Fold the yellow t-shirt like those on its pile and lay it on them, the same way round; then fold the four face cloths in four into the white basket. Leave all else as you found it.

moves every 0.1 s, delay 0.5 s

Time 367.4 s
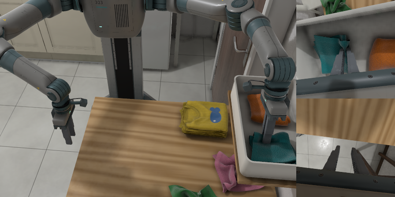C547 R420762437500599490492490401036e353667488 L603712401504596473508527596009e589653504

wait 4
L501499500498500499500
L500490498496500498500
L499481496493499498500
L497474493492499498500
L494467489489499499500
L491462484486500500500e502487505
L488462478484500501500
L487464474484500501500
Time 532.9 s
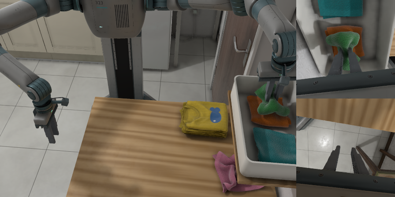C547 R402762438499599490492490401035e340666496 L611696434513598512401512508017e591641511

L497506496499500502500
L498506497
L498506498499499502500
L499505498500499502500
L500506498500499502500
L500506498500499502500
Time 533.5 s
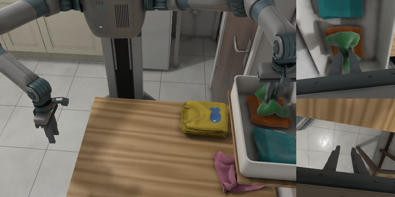C547 R402762438499599490492490401035e340666496 L611697433512599512401511509017e591642510

L501505498500499502500
hold
L500501500
hold
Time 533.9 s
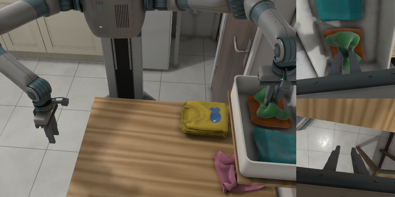C547 R402762438499599490492490401035e340666496 L611699432510599511401509509017e590643509

hold
L499499502
hold
hold
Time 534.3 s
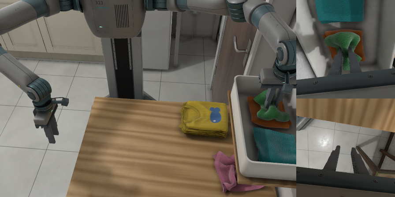C547 R402762438499599490492490401035e340666496 L612701431508599511401507509017e589645506

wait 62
L496499502
L493499502
L491499502500499501500
L490499502
L490498502500499502500
L490498502
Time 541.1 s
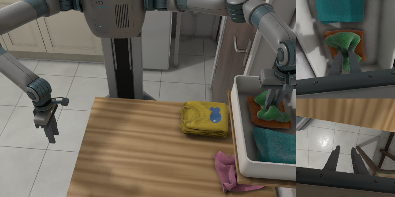C547 R402762438499599490492490401035e340666496 L612701430508599511401507509017e589645506

L490498502500500502500
L490499502
L492499502
hold
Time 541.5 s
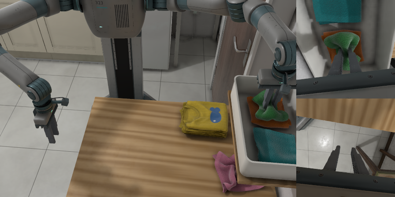C547 R402762438499599490492490401035e340666496 L609701430508599512401507508017e589645507

hold
hold
hold
hold
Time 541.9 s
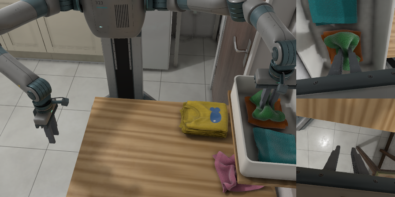C547 R402762438499599490492490401035e340666496 L607701430507599512401506509017e589645507

hold
L499493502500499500500
L499486503500499499500
L500481503500499498500
L502479504500499497500
L509479506501499496500e489491496
L517481508501499495500e491492497
L520488509e495495499
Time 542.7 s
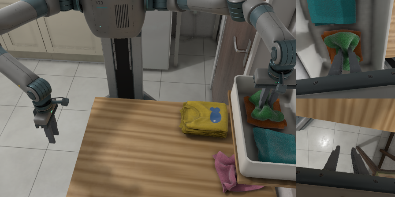C547 R402762438499599490492490401035e340666496 L606701430507599512401506509017e589645507

L520495509500500496500e500499501
L516501508
L512504506500500497500
L507507504
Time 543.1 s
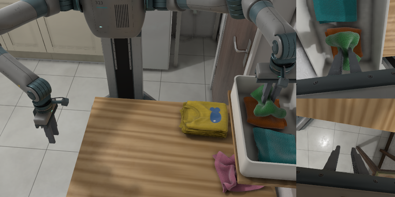C547 R402762438499599490492490401035e340665496 L608694431510599512401509509017e588642507

L503508503499499498500
L500510502
L499510501
L499508501
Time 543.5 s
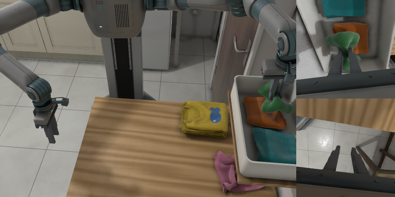C547 R402762438499599490492490401035e340665496 L614693434513598513401512509017e589640508

hold
hold
hold
hold
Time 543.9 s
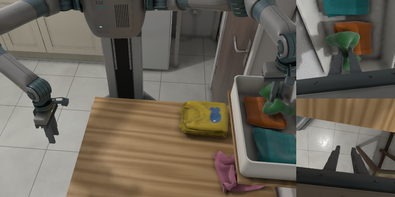C547 R402762438499599490492490401035e340665496 L616696434515598512401514509017e591641510

L495498502
L492499501
L489500501499500500500
L489500501
L488500501
L489500501499499501500
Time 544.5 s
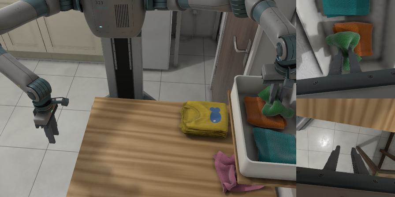C547 R402762438499599490492490401035e340665496 L616698434514598512401513509017e591642510

L488500500
L489500500
hold
hold
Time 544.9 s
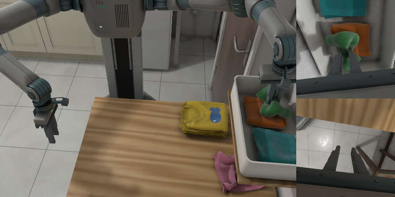C547 R402762438499599490492490401035e340665496 L613699434514598512401513509017e592642511

L497499502
hold
hold
hold
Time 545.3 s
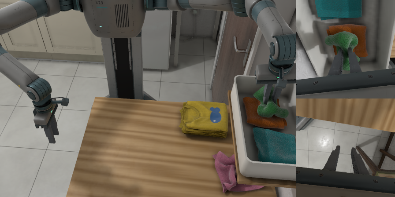C547 R402762438499599490492490401035e340665496 L610699433513599511401512509017e592642511

hold
hold
hold
hold
